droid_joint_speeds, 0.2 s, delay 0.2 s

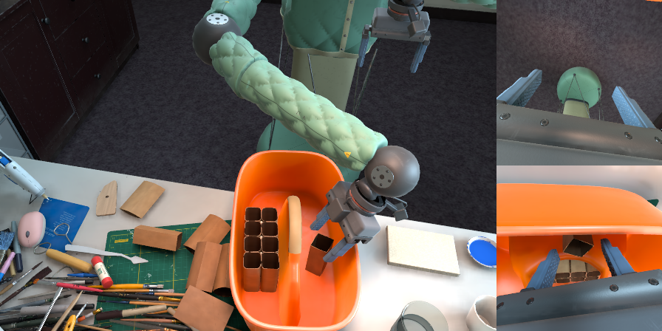R joints 91 6 -93 61 68 -101 118, 980 39 116, 19 -41 -89, 90 43 -1, 65. L joints 104 47 -83 126 107 -98 81, 580 134 286, 0 0 -100, 0 -100 0, 110. Torso joints 525. Camera 1423 -26 797, -66 -13 -74, -20 98 0

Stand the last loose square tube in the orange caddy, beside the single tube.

[0.17, 0.20, 0.26, 0.08, 0.31, -0.05, -0.01, 0.41, 0.03, -0.01, 0.02, -0.02, 0.04, -0.02, 0.00, 0.00, -0.024]
